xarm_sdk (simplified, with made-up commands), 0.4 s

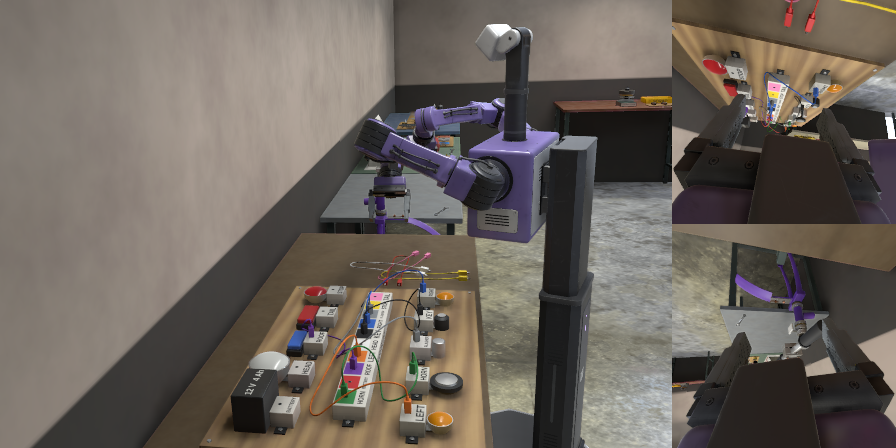R 466 -278 285, 39 -42 -82, 74 68 0, 94. L 388 110 208, -21 57 -79, -94 -34 0, 94. Base. Camera -401 1766 749, 48 -82 -29, -87 -49 -4
right.set_servo_cartesian([465.8, -278.3, 285.1, 180.0, 34.9, 132.7])
right.set_gripper_position(850)
left.set_servo_cartesian([387.7, 110.1, 208.4, 179.7, 37.7, -70.5])
left.set_gripper_position(850)
base.move(0.0, 0.0, 0.0)

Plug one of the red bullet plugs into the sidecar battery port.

right.set_servo_cartesian([466.6, -276.3, 285.0, 180.1, 34.9, 132.7])
left.set_servo_cartesian([387.5, 112.1, 208.3, 179.7, 37.6, -70.5])
base.move(0.0, 0.0, -1.3)
